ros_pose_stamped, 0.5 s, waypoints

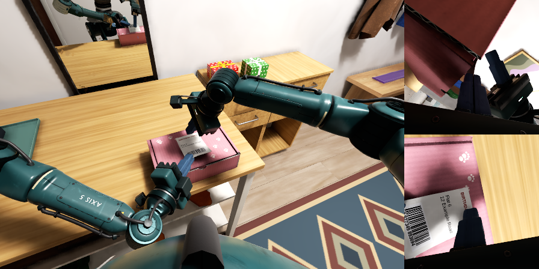R 532 36 913, 26 39 -88, 84 35 41, 0. L 431 36 896, 92 -37 -13, 25 29 92, 0. Base. Head 0 45. Camera 111 0 1314, 71 0 -71, 0 -100 0
right_pose: {position: {x: 0.5317, y: 0.0362, z: 0.9134}, orientation: {x: 0.516, y: 0.821, z: 0.244, w: 0.007}}
right_gripper: {position: 0.0000}
left_pose: {position: {x: 0.4313, y: 0.0365, z: 0.8962}, orientation: {x: 0.533, y: 0.529, z: 0.262, w: 0.606}}
left_gripper: {position: 0.0001}
base: {forward: 0.0000, left: 0.0000, turn_left: 0.000}
head: {pan: -0.001, tilt: 0.785}

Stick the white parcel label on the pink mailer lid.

right_pose: {position: {x: 0.5289, y: 0.0406, z: 0.8871}, orientation: {x: 0.516, y: 0.821, z: 0.245, w: 0.007}}
left_pose: {position: {x: 0.4319, y: 0.0362, z: 0.8956}, orientation: {x: 0.534, y: 0.529, z: 0.262, w: 0.605}}
left_gripper: {position: 0.0004}
head: {pan: -0.002, tilt: 0.785}
